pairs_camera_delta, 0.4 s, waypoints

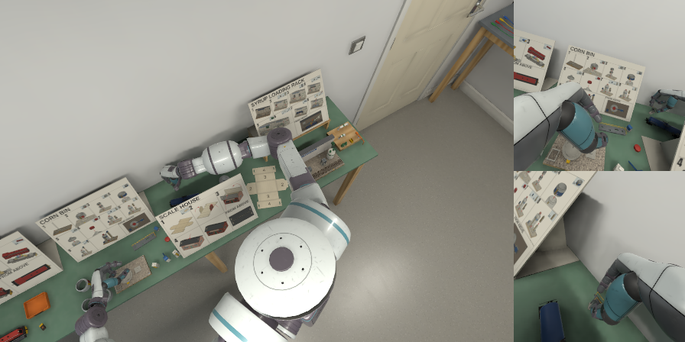R -446 64 1619, -8 50 86, -87 -46 19, 14, tips 22 34 153, 23 82 155, 8 54 93. L -588 422 1327, 45 -22 87, 81 51 -29, 13, tips 21 -34 153, 23 -81 154, 9 -54 93. Base. Camera 2392, -4 -43 -90

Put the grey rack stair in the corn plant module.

R: position x=+0 y=+4 z=+7 rotation rx=+0.1 ry=-0.1 rz=+0.1 thumb thumb_x=+0 thumb_y=+0 thumb_z=+0 index index_x=+0 index_y=-1 index_z=+0 middle middle_x=+0 middle_y=+0 middle_z=+0 | L: position x=+0 y=+0 z=+0 grip=+1 thumb thumb_x=+0 thumb_y=+0 thumb_z=+0 index index_x=+0 index_y=+0 index_z=+0 middle middle_x=+0 middle_y=+0 middle_z=+0 | base forward=+0 left=+0 turn_left=+0.0
